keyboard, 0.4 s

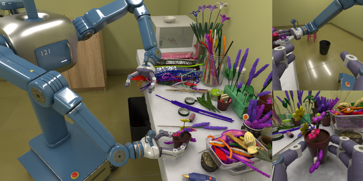R 151 569 506, 95 8 31, 31 0 -95, 44, tips 0 -31 146, 12 32 146, -12 29 147. L 7 482 757, -33 27 -90, -94 0 34, 96, tips 0 57 146, 12 -56 146, -12 -56 147. Camera 609, -1 55 83, 100 1 0

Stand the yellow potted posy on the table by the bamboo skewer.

R> a1 x2 thumb 0 -6 1 index 0 3 1 middle 0 5 2
